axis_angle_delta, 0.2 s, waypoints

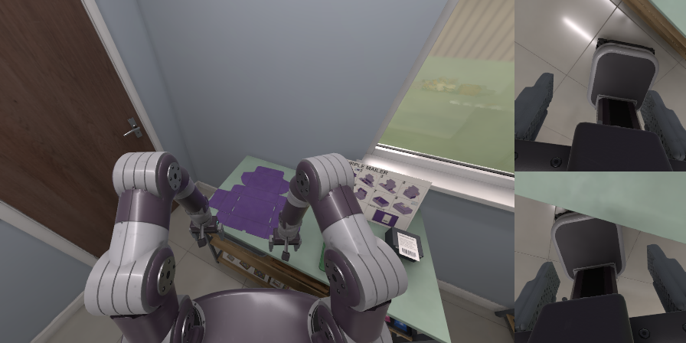R 330 -115 151, 0 0 -100, 0 -100 0, 94. L 364 195 186, 0 0 -100, 0 -100 0, 94. Base. Camera 22 -3 880, 73 -1 -68, -1 -100 0

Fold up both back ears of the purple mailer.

right position: 0.1 0.1 0.0; rotation: -0.80 0.61 0.00 0.1
left position: 0.1 0.1 -0.1; rotation: -0.82 0.57 0.00 0.1
base: 3.5 4.7 -4.6
